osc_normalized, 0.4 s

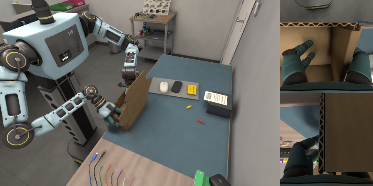R 428 -132 844, 68 -6 -73, 10 99 1, 7, tips 19 -11 125, 19 12 126, -19 12 128, -19 -8 130. L 417 59 820, 1 6 -100, 10 99 7, 65, tips 18 41 131, 19 -40 131, -19 -40 131, -19 41 131. Base. Camera 725 -505 1467, -32 67 -67, 92 38 -6

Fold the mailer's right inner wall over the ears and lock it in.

[-0.002, -0.001, -0.028, -0.053, -0.004, -0.003, 1.00, 0.000, 0.000, 0.000, 0.000, 0.000, 0.000, 0.000, 0.000, 0.000, 0.000, 0.000, 0.000, 0.000, 0.000, 0.000, 0.000, 0.000, 0.000, -0.13, 0.000, 0.000, 0.000, 0.000, -0.008, 0.002, 0.000, -0.007, -0.001, 0.000, 0.000, 0.000, 0.000, 0.000, 0.000]
